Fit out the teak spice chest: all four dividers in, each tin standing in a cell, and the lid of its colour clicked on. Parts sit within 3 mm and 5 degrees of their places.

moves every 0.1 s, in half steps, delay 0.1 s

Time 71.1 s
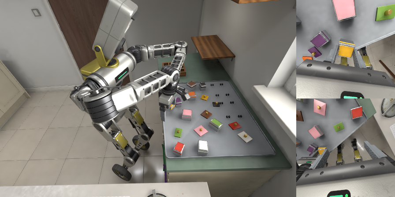C543 R517641373500600500451500413110e462579327 L525670416499600500435500424045e547611484

L527482551502492499500
L535498568502488499500
L544500588500484500500
L548500610500480500500
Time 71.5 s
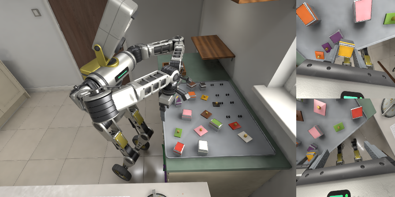C543 R517641373500600500451500413110e462579327 L531664428500600500441500419045e544609499

L544500623500478500500
L535500631502476499500
L528500634502476499500
L517498635502478499500
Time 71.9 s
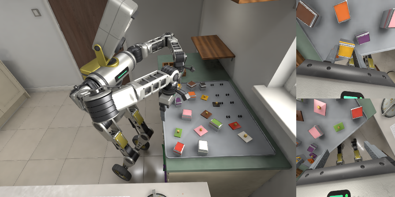C543 R517641373500600500451500413110e462579327 L540664453500600499455499411045e528610525

L506498635502476499500
L495500636503476501500e376506571
Re500504500 L487500636501476502500e372512556
L477500633500478500500e367512540
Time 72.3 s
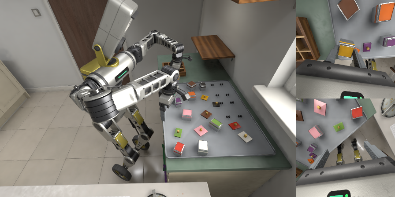C543 R517641373500600500451500413110e462579327 L542664482500600500471500404045e503611543

L471500630502478499500e372510527
L466500614502480499500e389506513
L468500594503484501500e412506505
Re500494500 L472500574501488502500e431506498
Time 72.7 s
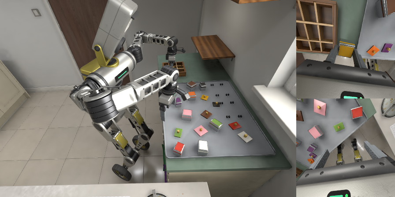C543 R517641373500600500451500413110e462579327 L536664509500600500486500401045e476613549

L477504561500490500500
L479516551502492499500
L481526541502492499500
L489518525500496500500
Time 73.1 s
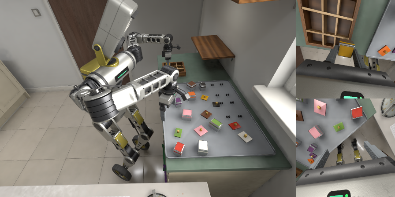C543 R517641373500600500451500413110e462579327 L530665523500600500494500400045e463614549

hold
hold
hold
hold
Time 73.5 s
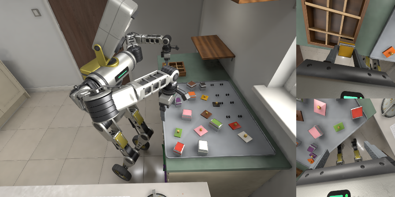C543 R517641373500600500451500413110e462579327 L529668526500600500496500400045e460614548

hold
L502500499
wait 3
L500506500
L499514503500498500500
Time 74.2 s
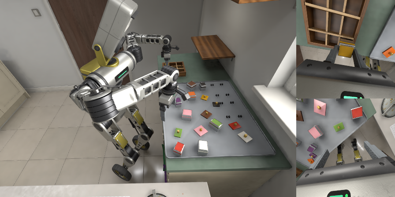C543 R517641373500600500451500413110e462579327 L529668526500600500496500400045e460614548

L499520503
L500520500
hold
L500502500
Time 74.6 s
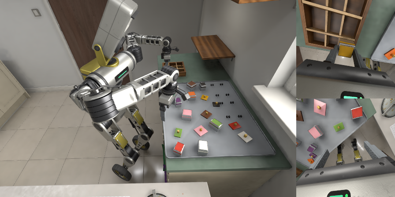C543 R517641373500600500451500413110e462579327 L529671526500600500496500400045e460614548

L500500500
hold
L500502500
L500510500e502508499
L500522500
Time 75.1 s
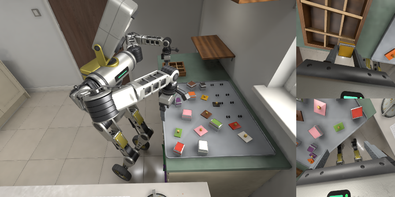C543 R517641373500600500451500413110e462579327 L529672526500600500496500400045e460614548

L500528500
L500528500
L500522500
L500514500
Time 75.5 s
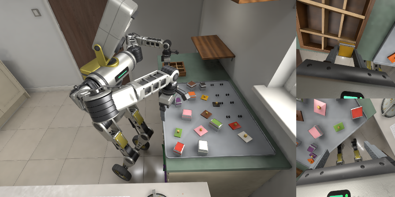C543 R517641373500600500451500413110e462579327 L529677526500600500496500400045e461615548

hold
hold
L498502501500500500514
L498502501500500500505
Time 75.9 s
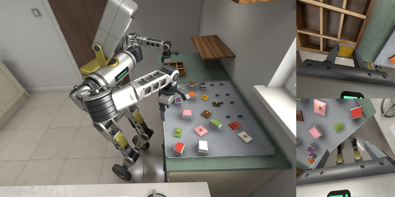C543 R517641373500600500451500413110e462579327 L529679526500600500496500400045e461615548

L500500500
L501476497
L505452496500502500503e504500500
L510456484500508500500
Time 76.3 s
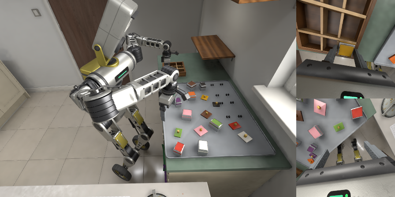C543 R517641373500600500451500413110e462579327 L529677526500600500496500400050e461615548

L524474470500516500505
L542488448500526500500
L556498429500536500505
L570500411500546500500e615496497
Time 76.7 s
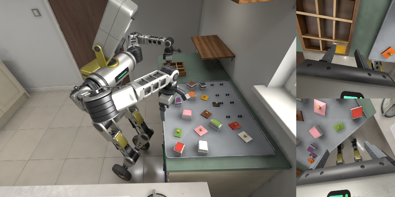C543 R517641373500600500451500413110e462579327 L534670520500600500485500401058e468614549

L578502401500552500504e632500482
L583500397500554500500
L581500398500552500500
L573502404500548500500
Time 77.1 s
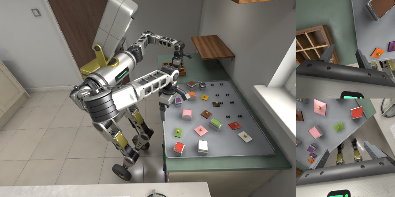C543 R517641373500600500451500413110e462579327 L550671500500600500450500413067e495613546

L565500416499544498500
L552500435499534498500
L540500451499524498500
L534504458499522498500
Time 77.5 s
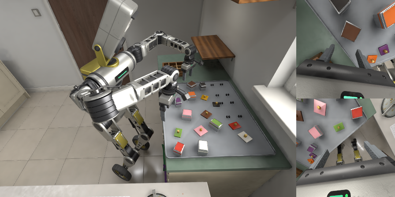C543 R517641373500600500451500413110e462579327 L564671482500600501426500433067e516611535

L530506460500520500500
L519506474500512500500
hold
hold
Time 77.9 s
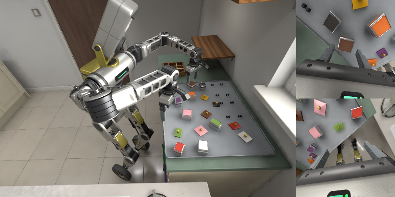C543 R517641373500600500451500413110e462579327 L570672474499600501417500444067e524611529

L501498502
L502502499
L500518500500504500500
L500536500498506501500
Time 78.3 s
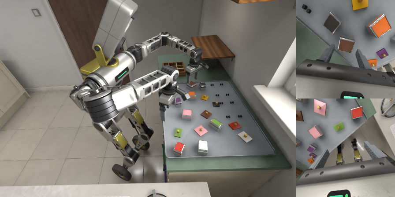C543 R517641373500600500451500413110e462579327 L570672474500600500417500444067e524611529

L500540500
L500534500
L500520500
hold
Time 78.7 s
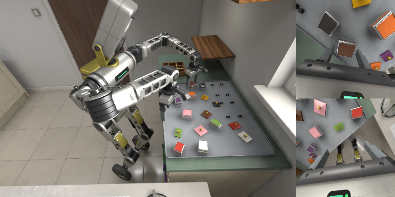C543 R517641373500600500451500413110e462579327 L570679474499600500416499446067e525612529

hold
L498500501499500498460
L500500500499500498460
L500500500500500500460
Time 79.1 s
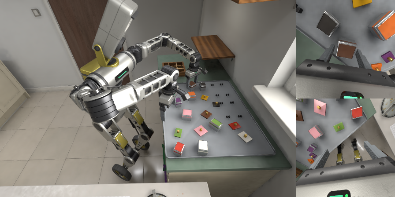C543 R517641373500600500451500413110e462579327 L570680474500600500416499446067e525613529

L500500500500500500490
L500500500500500500490
L500500500500500500490
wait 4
L500468500
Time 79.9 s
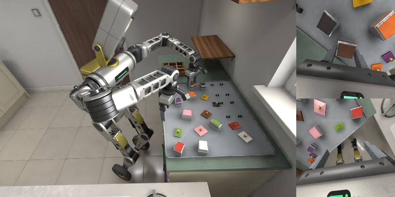C543 R517641373500600500451500413110e462579327 L570680474500600499416500446053e524613529

L500438504500498500500
L498420525500490500500
L493424547501484502500
L492450556500482500500
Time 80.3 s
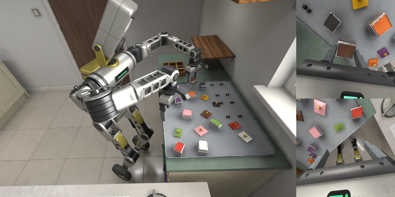C543 R517641373500600500451500413110e462579327 L570670476500600499418500443053e522611531

L492480561500478500500
L491498581501470502500
L487500607501462502500
Re500500500 L484500626502456499500e424512541
